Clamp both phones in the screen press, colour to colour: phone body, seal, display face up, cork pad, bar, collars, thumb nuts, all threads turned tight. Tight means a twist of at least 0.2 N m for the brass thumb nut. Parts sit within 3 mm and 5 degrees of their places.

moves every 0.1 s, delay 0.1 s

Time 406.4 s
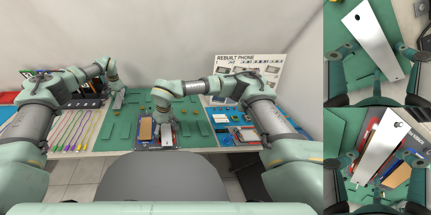C548 R501619324501600502400501495093t500445647i547527647m453527647e570556324 L430627384500600500400500496093t500555647i547472647m453472646e408557318 E500548

R501483498
hold
hold
hold
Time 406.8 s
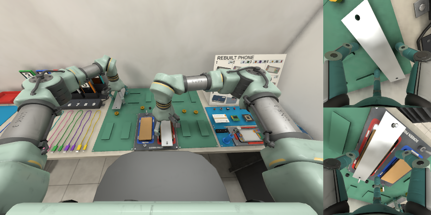C548 R501615324501600502400501495093t500445647i547527647m453527647e570553324 L430627384500600500400500496093t500555647i547472647m453472646e408557318 E500548

hold
Rm499500500
Rt500496501i504502501m496502501
Rt500488502i512506502m488506502
Rt500478501i519511501m481511501
Rt500481500i519511499m481511499
Rt500488499
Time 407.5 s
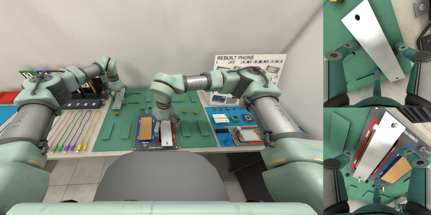C548 R501615324501600502400501495128t500428649i562536648m438536649e570553324 L430627384500600500400500496093t500555647i547472647m453472646e408557318 E500548

Rt500492498
hold
Rt500498499
Rt500506500i497498500m503499500 Lt500496500i497502500m504502500
